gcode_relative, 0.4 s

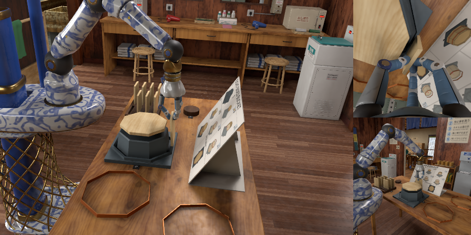R 526 -219 156, 5 -1 -100, 99 -17 5, 3, tips 0 -13 146, 6 6 143, -4 6 145. Base. Camera 451 -1262 684, 8 89 -45, 100 -6 5

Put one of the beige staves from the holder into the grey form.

G91 G1 X2.3 Y0.2 Z-16.0 A0.7 B7.2 C-0.7 S20.8
